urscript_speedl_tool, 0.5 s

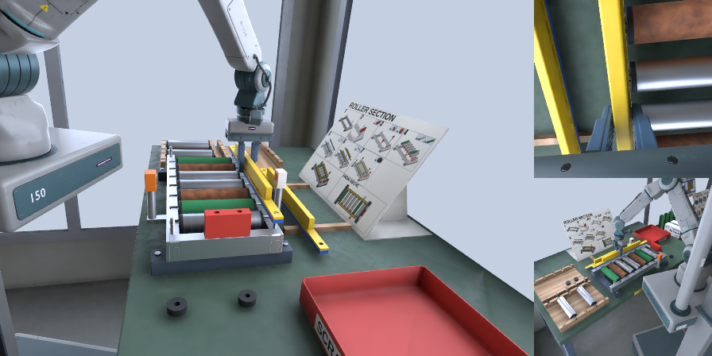R -29 268 803, 0 100 1, -96 0 -27, 20. Base. Camera 367, 3 34 94, 100 -9 0

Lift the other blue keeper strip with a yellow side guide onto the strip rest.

speedl(in_tool([0.000, -0.029, -0.169, 0.00, 0.00, 0.00]), a=5)
rq_move(255)
set_base([0.000, 0.000, 0.000])
